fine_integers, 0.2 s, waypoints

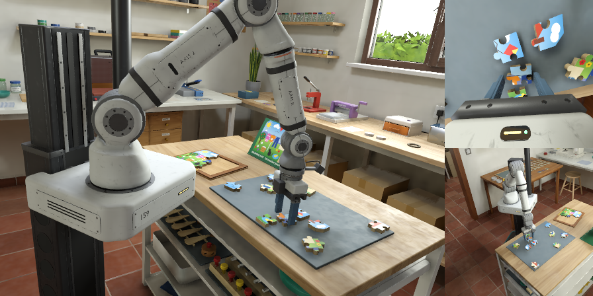R 406 302 30, 0 0 -100, 75 -66 0, 63. Base. Camera 617 -569 507, -42 85 -31, 88 47 8
40615,30177,3047,-28594,-12987,37,6259,0,0,0

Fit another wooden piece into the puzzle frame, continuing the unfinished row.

40630,30119,2924,-28593,-12984,25,6259,11,4,1
